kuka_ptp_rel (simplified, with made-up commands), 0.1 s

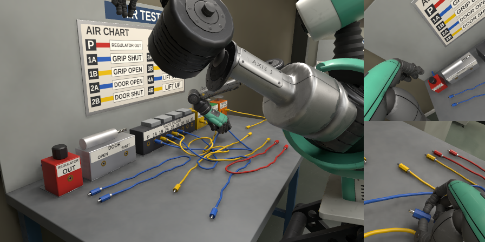R joints 107 29 -119 62 -81 111 24, 539 -323 29, 10 -37 -92, -97 -22 -1, 1, tips 19 34 106, 19 57 108, 7 43 67, -10 40 60, -21 39 54. L joints 133 46 -61 85 84 -115 37, 470 239 487, 0 0 -100, -100 0 0, 96, tips 15 12 123, 21 -106 124, 4 -106 125, -13 -107 122, -28 -104 102. Torso joints 197. Base. Camera 37 737 404, 54 -80 -27, -83 -56 0

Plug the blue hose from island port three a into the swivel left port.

R: PTP_REL {A1 0.62, A2 0.03, A3 0.21, A4 0.02, A5 0.11, A6 0.71, A7 -0.17}
R: GRIP(0.0)
